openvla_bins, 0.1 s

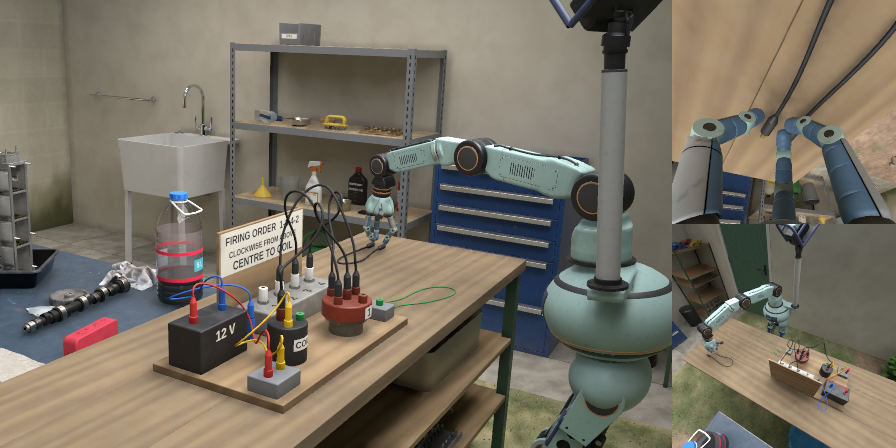R 132 44 2385, -8 92 38, -86 -26 45, 19, tips 0 -34 147, 8 5 146, -8 5 147. Base. Camera 1491, 3 -97 -24

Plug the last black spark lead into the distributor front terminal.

126 134 129 127 129 131 35 128 128 128 128 128 128 128 128 128 128 128 128
